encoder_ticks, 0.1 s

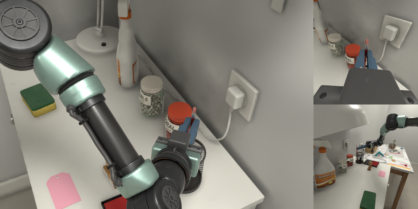R joints 40 89 127 80 -36 -102 -134, 421 -437 151, 96 0 -27, 0 -100 0, 6. Torso joints 618. Camera -54 -517 643, 70 23 -68, 32 -95 1
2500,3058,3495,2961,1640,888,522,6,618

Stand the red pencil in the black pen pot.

2505,3061,3506,2958,1631,895,514,0,617
